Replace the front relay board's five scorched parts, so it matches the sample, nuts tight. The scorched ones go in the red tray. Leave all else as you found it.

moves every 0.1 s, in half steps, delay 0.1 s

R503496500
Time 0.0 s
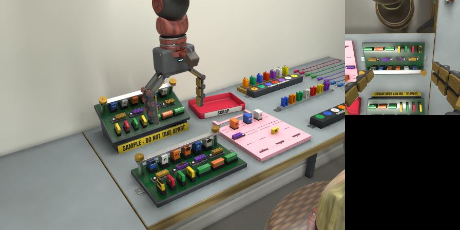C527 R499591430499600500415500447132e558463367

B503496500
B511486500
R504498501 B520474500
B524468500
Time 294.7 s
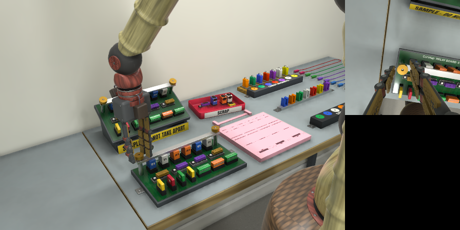C527 R469622434500600500573500569038e533480393

R503496500500500500476
hold
hold
hold
hold
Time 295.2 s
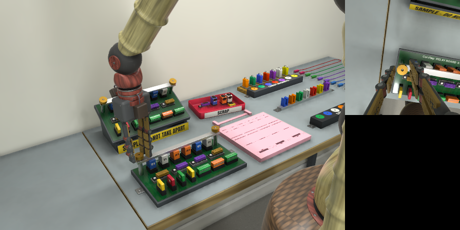C527 R469622434500600500573500569032e533480393

hold
hold
hold
hold
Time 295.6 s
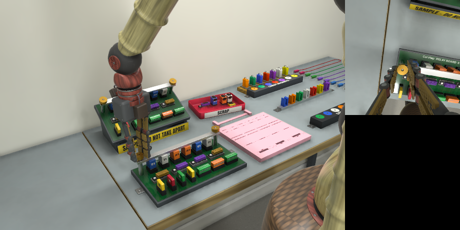C527 R469622434500600500573500569024e533480393

hold
R503498500500518500500
R503498500500560500500
R503498500502598501500
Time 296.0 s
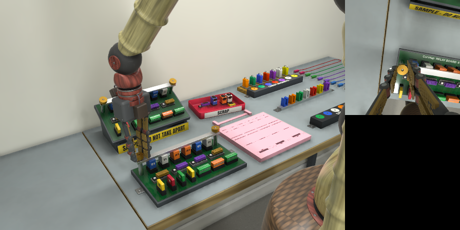C527 R469622434500600500575500566024e533480393

R503498500502616501500
R503498500502620501500
R503498500500620500500
R503498500501620498500
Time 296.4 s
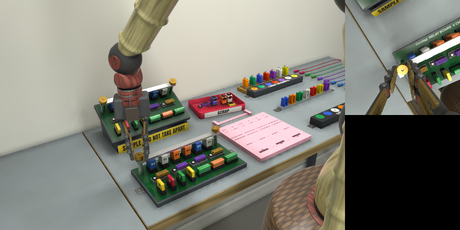C527 R469622434500600500600500499024e533480393

R503498500501620498500
R503498500503620500500
R503498500502620501500
R503498500500620500500
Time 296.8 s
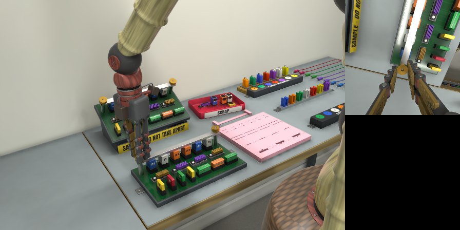C527 R469622434500600500567500425024e533480393

R503498500500620500500
R503498500503620500500
R504498498503620500500
R504498498503620500500
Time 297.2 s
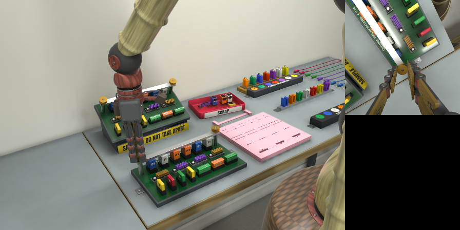C527 R469622434500600500490500401024e533480393

R504498498500620500500
R504498498501620498500
R504498498501620498500
R504498498503620500500
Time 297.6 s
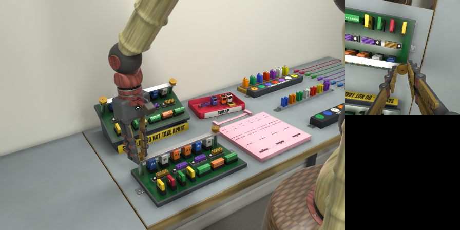C527 R469622434500600499426500432024e533480393

R504498498503620500500
R504498498500620500500
R504498498500620500500
R504498498500620500500
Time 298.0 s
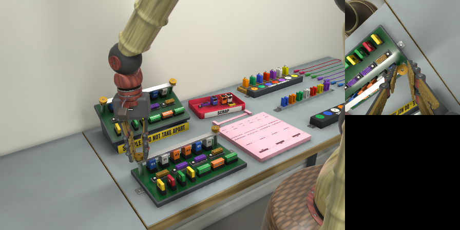C527 R469623434500600500402500519024e533480393

R504498498500620500500
R501498498500620500500
R501498498501620498500
R501498498501620498500
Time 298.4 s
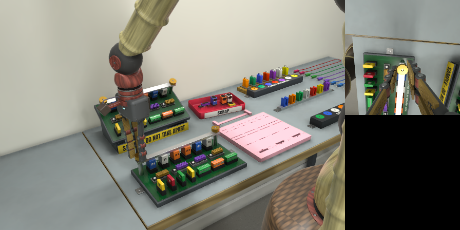C527 R469623434500600500448500585024e533480393

R501498498503620500500
R503498500502604501500
R503498500502562501500
hold
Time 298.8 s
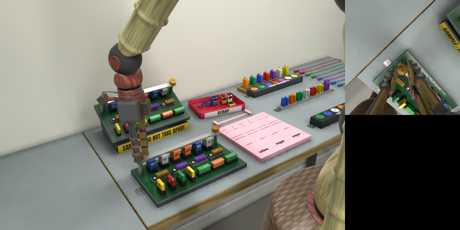C527 R469623434500600500524500597024e533480393

hold
hold
R503498500500500500514
hold
hold
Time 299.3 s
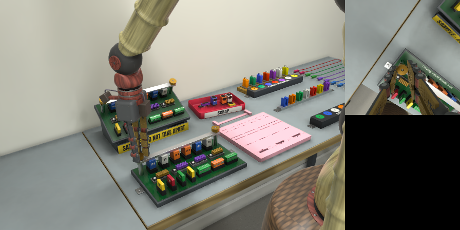C527 R469623434500600500534500594024e533480393

hold
hold
hold
hold
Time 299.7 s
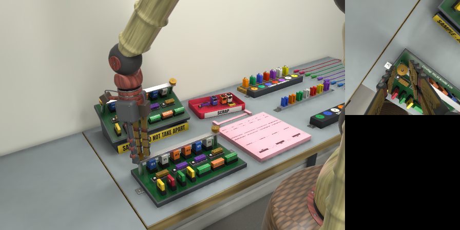C527 R469623434500600500534500594037e533480393

hold
R501496498500482500500
R501496498500440500500
R503496500500400500500
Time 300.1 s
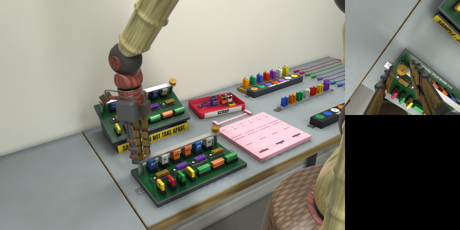C527 R469623434500600500530500595038e533480393

R503496500499382502500
R503496500499380502500
R503496500499380502500
R503496500500380500500
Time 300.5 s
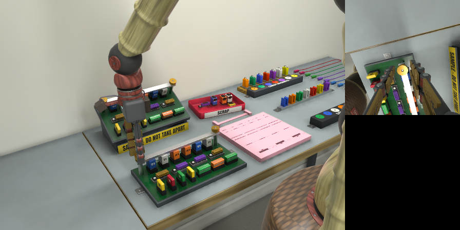C527 R469623434500600500458500591038e533480393

R503498500500380500500
R503498500500380500500
R504496498498382499500
R504496498498382499500
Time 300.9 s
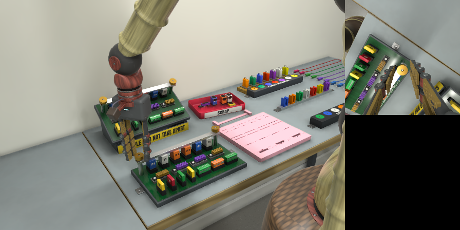C527 R469623434500600500405500530038e533480393

R503496500497380500500
R503498500499380502500
R503496500499380502500
R503496500500380500500
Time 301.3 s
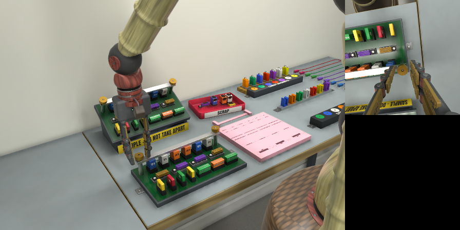C527 R469623434500600500413500450038e533480393

R503496500500380500500
R503496500500380500500
R503496500499380502500
R503496500499380502500
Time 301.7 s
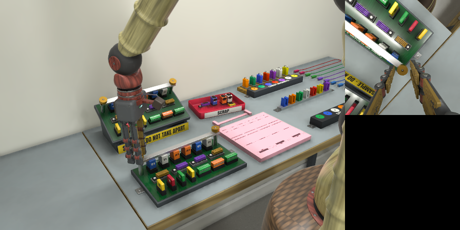C527 R469623434500600500478500402038e533480393

R503498500500380500500
R503498500500380500500
R501496498500380500500
R503496500500380500500
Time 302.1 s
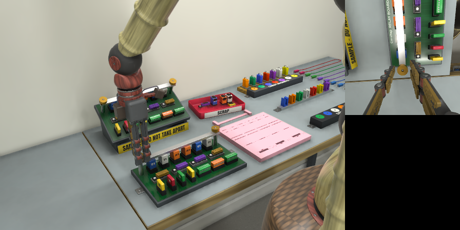C527 R469623434500600500557500418038e533480393

R503496500500380500500
R504496498498380499500
R503496500497380500500
R503496500499380502500
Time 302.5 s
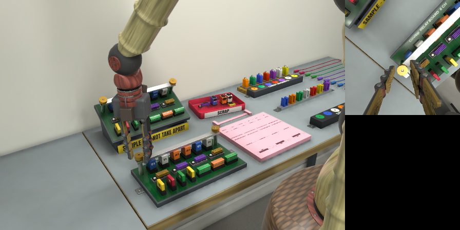C527 R469623434501600500599500487038e533480393

R503496500499382502500
R502496497500398500500
R501496498500440500500
R503498500
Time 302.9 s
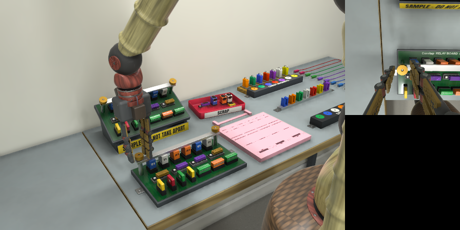C527 R469623434500600500579500561038e533480393

hold
hold
R503496500500500500476
hold
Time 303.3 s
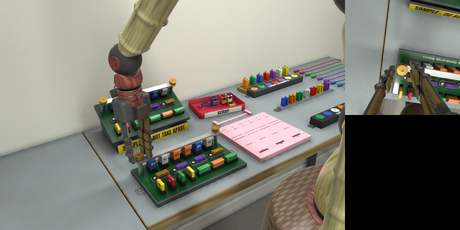C527 R469623434500600500573500569038e533480393

hold
hold
hold
hold
hold
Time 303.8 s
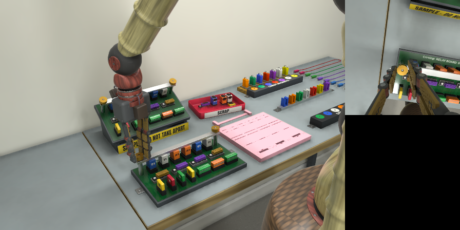C527 R469623434500600500573500569025e533480393

hold
hold
hold
R504496501500504500500
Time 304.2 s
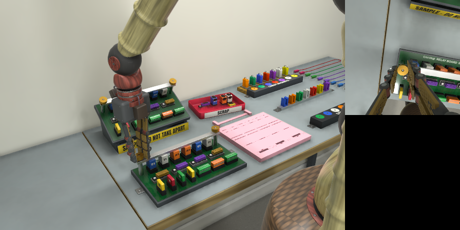C527 R469623434500600500573500569024e533480393

R504496501500538500500
R504496501502582501500
R504496501503610500500
R504496501501620498500
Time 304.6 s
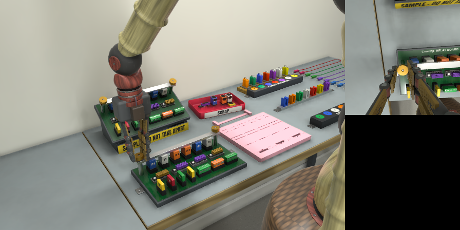C527 R469623434500600500592500539024e533480393

R506496499501622498500
R504496498501622498500
R504496498501620498500
R504496498501620498500
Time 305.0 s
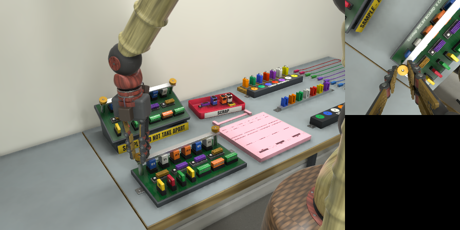C527 R469623434500600500591500459024e533480393

R504496498501620498500
R504496498501620498500
R504496498500620500500
R504496498502620501500
